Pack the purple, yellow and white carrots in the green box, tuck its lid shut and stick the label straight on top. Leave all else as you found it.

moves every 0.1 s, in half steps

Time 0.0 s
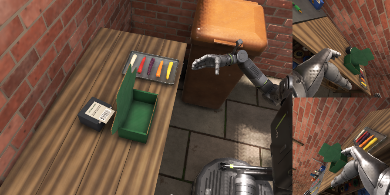C553 R576693439446495416416507554096t515488623i521606624m504606625r487607622l472604602e681736434 L540691293490507599596473512096t515512623i521394624m504394625r487393622l472396602e611747259

hold
B504497500
B515491501
R497500502 L497500502 B530483503
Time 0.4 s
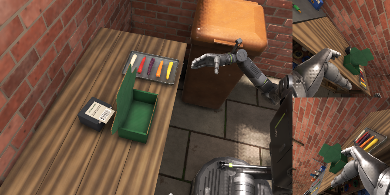C553 R575692441446495416416506554096t515488623i521606624m504606625r487607622l472604602e680736435 L539690295490507599596473512096t515512623i521394624m504394625r487393622l472396602e609747261

B543476504
B548473505
R498502504 B547473504
B538478504
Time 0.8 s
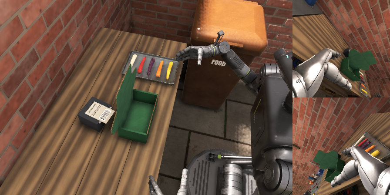C553 R556694457447495415415507553096t515488623i521606624m504606625r487607622l472604602e663736451 L522691311489508599595473513096t515512623i521394624m504394625r487393622l472396602e595747275

B524486502
hold
hold
hold
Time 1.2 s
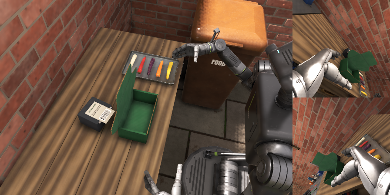C553 R553693459447495415415507552096t515488623i521606624m504606625r487607622l472604602e659736455 L519691313489508599595473513096t515512623i521394624m504394625r487393622l472396602e591747280

hold
hold
hold
hold
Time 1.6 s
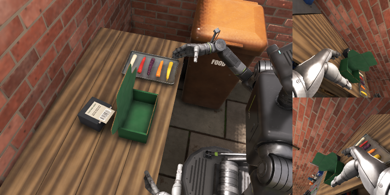C553 R553693459447495415415507553096t515488623i521606624m504606625r487607622l472604602e659736455 L519691313489508599595473513096t515512623i521394624m504394625r487393622l472396602e591747280

hold
hold
hold
Li501500500r500513502l500503502
Li502500500m501500500r501546492l502524507
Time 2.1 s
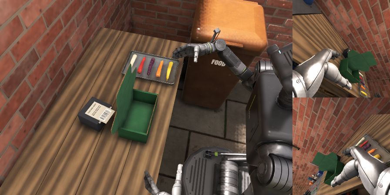C553 R553693459447495415415507553096t515488623i521606624m504606625r487607622l472604602e658736455 L519691313489507599595473513096t515512623i521394624m504394625r487396622l472396603e591747280

Lm502500500r502561468l506556494
Li502500500r502551450l507561465
Lr501521456l504539454
Lr501505475l502511464
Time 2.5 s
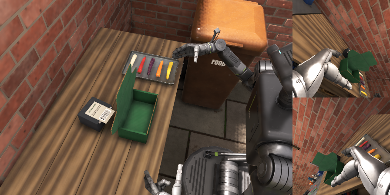C553 R553693459447495415415507553096t515488623i521606624m504606625r487607622l472604602e658736455 L519691313489507599595473513096t515512623i524395624m506394625r490460577l479462576e591747280

Ll500500488
Lr501500495l501500497
Lr500500498l501500498
Ri501500500r500487501l500497502
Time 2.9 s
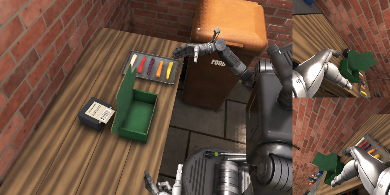C553 R553693459447495415415507553096t515488623i521606624m504606625r487606622l472604602e658736455 L519691313489508599595473513096t515512623i524395624m506394625r490460566l479462562e591747280

Ri502500500m501500500r500460494l502476507
Rm502500500r502439468l506444494
Ri502500500m502500500r503448451l507439465 Ll500499499
Rr502475452l505461454
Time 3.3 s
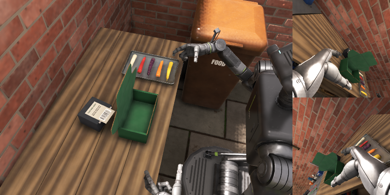C553 R553693459447495415415507553096t515488623i523605624m506606625r490541584l478541585e658736455 L519691313489508599595473513096t515512623i524395624m506394625r490460566l479461560e591747280

Rr501495473l502489464
Rl500500487
Rt500501500i500497501m500499500l500501494 Lt500499500i500503501m500501500
R495502503503498501500t500506501i500490501m500493500r500500499 L497498502498500501500t500494501i500510501m500507500
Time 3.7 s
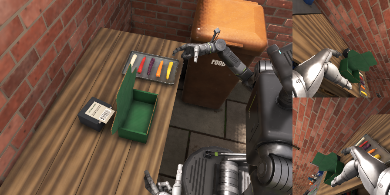C553 R553693459447495415415507552096t515488623i524604625m506606625r490540567l478539561e658736455 L519691313488508599595473513096t515512623i524396625m506394625r490460566l479461560e591747280

R487506505505496501500t500511501i500486501m500488500 L493498504496502505500t500489501i500514501m500512500
R473512514512492500500t500515501i500488500m500488500 L484496509490502511500t500486501i500512500m500512500
R459520522521486499500t500513500i500490500m500488500 L476494514484504516500t500487500i500510500m500512500
R449526528527482498500t500512500i500489500m500488500 L470490520478504522500t500488500i500511500m500512500
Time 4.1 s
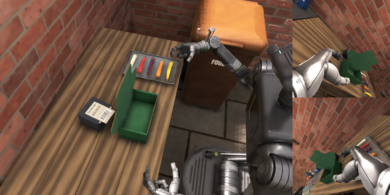C553 R548697462454504411411501546069t515505624i524588626m506591625r490540566l478539560e653735460 L516690315490515598598483513070t515496624i524412626m506410625r490460566l479461560e588746279

R442530532531482498500t500513500i500489500m500488500 L465490523474506527500t500487500i500511500m500512500
R441530530536482498500t500506500i500496500m500489500 L463490524472506528500t500487500i500511500m500512500
R443528529537484497500t500504500i500496500m500495500 L465488523471506529500t500490500i500505500m500510500
R446526527539486495500t500499500i500499500m501500500 L465488523472504528500t500497500i500504500m500505500
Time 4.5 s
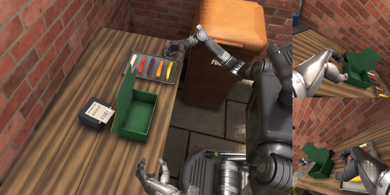C553 R537703467465523409407494535052t515513624i524580626m506579625r490540566l478539560e640729471 L510689319490530595599502510045t515483624i524424626m506422625r490460566l479461560e581743276

R448524526539488495500t500507499i500495499m500498499r500500499 L465488523471504526500t500498500i500502500m500503500
R449524523541490494500t500502500i500499500m500498500r500500501 L468490524471504526500t500498500i500504500r500500499l500500499e462482495
R450524522540492493500t500505500i500497500m500496500r500500499 L468488524470504527500t500501500i500501500e462480495
R452524521540494493500t500499500i500501500m500499500r500500501 L469488523470504527500t500499500
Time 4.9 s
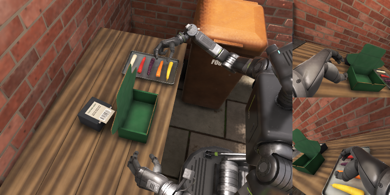C553 R526711474474552418403489524045t515517624i524577625m506577625r490540566l478539559e629721478 L501687325485549586597524503041t515482624i524426626m506425625r490460566l479461559e573739274

R452522521540496493500 L469488523469502525500
R454522520540498493500m500501500 L471490522472502523500r500500501
R456522519540498493500 L476490519475502521500
R461520516537500492500 L483492515481502516500
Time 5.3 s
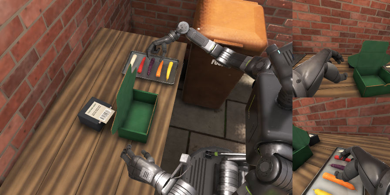C553 R516717479480574436402489518047t515516624i524578625m506578625r490540566l478539559e619714481 L495686329477562575592540495040t515481624i524426626m506425625r490460566l479461559e566734272

R464516514533500492500 L489494509487502510500
R474512511526500494500 L495496503494500506500
R482508506519500496500
R491502501
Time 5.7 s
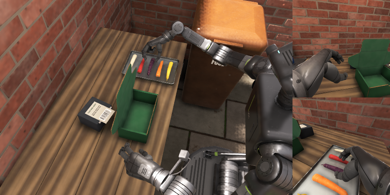C553 R511720481483584449402490516047t515516624i524578625m506578625r490540566l478539559e613710482 L494686330475564573590542493040t515481624i524426626m506425625r490460566l479461559e564732272

R497498499503502501500
hold
hold
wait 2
R503496498 L503498498
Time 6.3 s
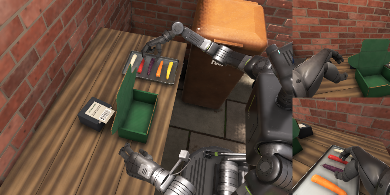C553 R511720481482584449402490517047t515516624i524578625m506578625r490540566l478539559e613710482 L494686330475564573590542493040t515481624i524426626m506425625r490460566l479461559e564732272

hold
R502496496 L503496498
hold
hold
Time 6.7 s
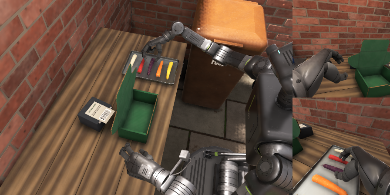C553 R511720481482584449402490517047t515516624i524578625m506578625r490540566l478539559e613711482 L494686330475564573590542493040t515481624i524426626m506425625r490460566l479461559e564732272

R501502497t500501500i500499500m500499500
R501508497t500505500i500495500m500495500
R500520496
R499528494i500495500m500495500
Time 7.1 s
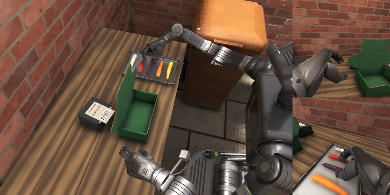C553 R511723481482584449402490517039t515520624i524573625m506573625r490540566l478539559e613711481 L494686330475564573590542493040t515481624i524426626m506425625r490460566l479461559e564732272

R499532494t500503500i500496500m500495500
R500530496t500503500i500496500m500495500
R501524497t500503500i500496500m500495500
R501514497t500503500i500496500m500495500
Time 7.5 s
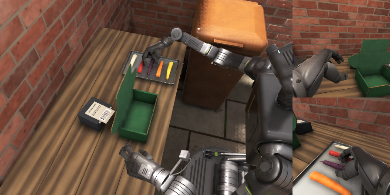C553 R511729480482584449402490517030t515523624i524569625m506567625r490540566l478539559e614714480 L494686330475564573590542493040t515481624i524426626m506425625r490460566l479461559e564732272

R501506497t500503500i500496500m500495500
Rt500503500i500496500m500495500
Rt500504500i500496500m500495500
Ri500496500m500495500
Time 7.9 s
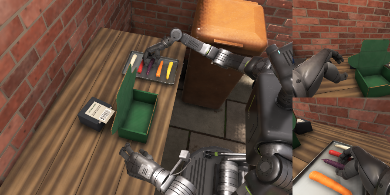C553 R510730480482584449402490517021t516526624i524564625m506561625r490540566l478539559e614715479 L494686330475564573590542493040t515481624i524426626m506425625r490460566l479461559e564732272

Rt499504500i500496500m500495500
Rt499501500i500496500m500498500
Rt500499500i500496500m500500499
R502498499t500499500i500495500m500501499
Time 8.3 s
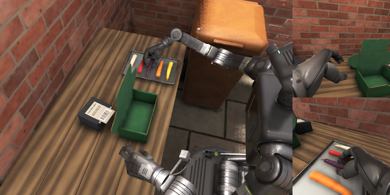C553 R510730480482584449402490517018t515526624i524560625m506560626r490540566l478539559e614714479 L494686330475564573590542493040t515481624i524426626m506425625r490460566l479461559e564732272

Ri500495500
Rt500505499i500499499m500498499r500500499
Rt500511498i499498499m500496499r500500497l501500498
Rt501513497i499498498m500495498
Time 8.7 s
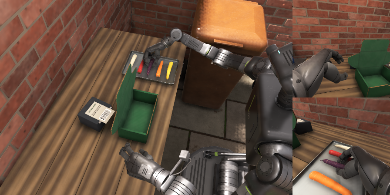C553 R510730480482584449402490517017t515527624i524558625m506559625r490540565l479539559e614714479 L494686330475564573590542493040t515481624i524426626m506425625r490460566l479461559e564732272

Ri499496499r500500497l501501497
Rt501511497i499495498m499494498r500500497
Ri499494498r500500497l501500497
Rr500500497l500500498
Rr500500497l500500498
R502496499
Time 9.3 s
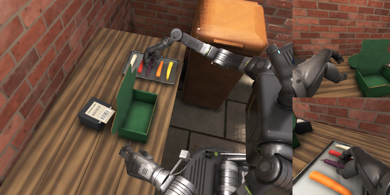C553 R510730480482584449402490517015t515529624i524558625m506559625r490540560l479540554e614714479 L494686330475564573590542493040t515481624i524426626m506425625r490460566l479461559e564732272

R502490499r500501497l500501498
R502480499
R501462495
R501446486502500499500t500511497i499496499m500494497r500501499l500501498
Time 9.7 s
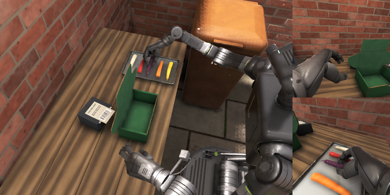C553 R510725479482584449402490517014t515529624i524557625m506559625r490541557l478541552e614713480 L494686330475564573590542493040t515481624i524426626m506425625r490460566l479461559e564732272

R501434469502500496500m500493497
R499430452502502492500t500513497i499495499m500492497r500501499
R499430431501502490500r499501499
R497434416502502487500t501515496i499495498m500491496r499501499
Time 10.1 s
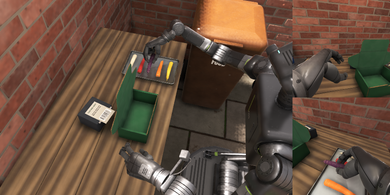C553 R510712468487586450402495518014t515529624i524556625m506559625r490542556l478542551e610709482 L494686330475564573590542493040t515481624i524426626m506425625r490460566l479461559e564732272

R496440403502502487500t501516495i499494497
R496448398502502487500t501517495m500490495
R495458394502502487500i499495498r500501500
R494466392503502489500
